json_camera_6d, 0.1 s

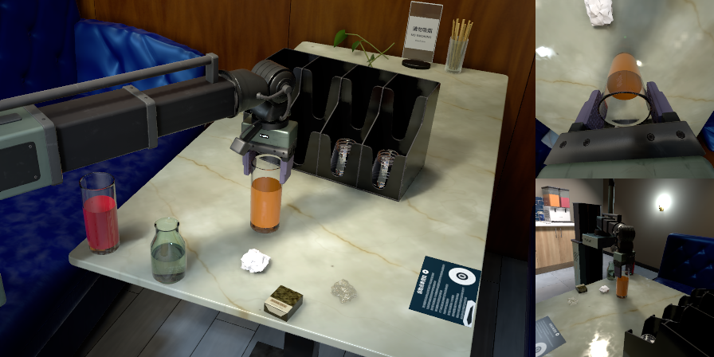R -1 -17 1205, -5 86 51, -93 -22 29, 63. Base. Camera 752, 5 -86 -51
{"arm": {"position": [-0.001, -0.017, 1.205], "rotation": [-0.365, 0.464, -0.807, -0.930, -0.225, 0.291], "gripper": 0.063}, "base": [0.000, 0.000, 0.000]}

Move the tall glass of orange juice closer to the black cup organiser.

{"arm": {"position": [0.001, -0.041, 1.191], "rotation": [-0.365, 0.465, -0.807, -0.930, -0.224, 0.291], "gripper": 0.053}, "base": [0.000, 0.000, 0.000]}
